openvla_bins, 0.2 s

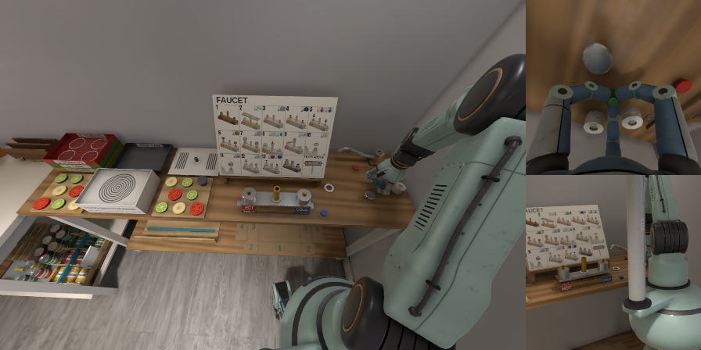R 476 44 762, 0 57 82, 11 -82 56, 9, tips 0 -13 132, 11 6 132, -11 6 132. Base. Camera 689, 0 -57 -83

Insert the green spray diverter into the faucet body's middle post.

98 125 114 128 128 128 0 128 128 128 128 128 128 128 128 128 128 128 128
